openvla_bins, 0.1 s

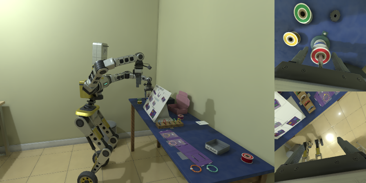R 12 -56 1231, -1 97 23, -15 22 -96, 110. L 143 56 1977, -1 97 23, 92 -8 38, 78. Base. Camera 589, 1 -97 -23

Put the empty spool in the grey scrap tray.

128 128 128 128 128 128 255 128 128 128 128 128 128 121 128 128 128
